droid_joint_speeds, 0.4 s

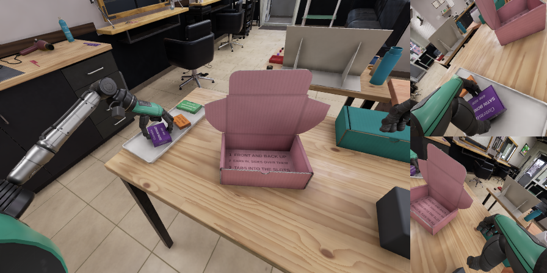R joints 54 49 -19 109 71 -89 13, 527 -217 174, -7 16 -98, 90 43 0, 62, tips 15 8 124, 21 85 125, 4 86 125, -13 86 121, -27 88 109. L joints 32 56 -8 87 81 -75 -40, 541 392 21, 0 -1 -100, -74 67 -1, 60, tips 15 -8 124, 24 -83 126, 6 -83 125, -10 -43 56, -22 -42 51. Torso joints 202. Base. Head 22 33. Camera 160 33 435, 67 31 -67, 37 -93 -7

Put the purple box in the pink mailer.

[0.00, 0.00, 0.00, 0.00, 0.00, 0.00, 0.00, 0.35, 0.000, 0.000, 0.000, 0.000, 0.000, 0.000, 0.000, 0.000, 0.000, 0.000, 0.000, 0.000, 0.000, 0.000, 0.000, 0.18, 0.08, 0.02, 0.11, 0.06, -0.21, 0.16, 0.53, 0.000, 0.000, 0.000, 0.000, 0.000, 0.000, 0.000, 0.000, 0.000, 0.000, 0.000, 0.000, 0.000, 0.000, 0.000, 0.000, 0.000, 0.000, 0.000, 0.00, 0.00]
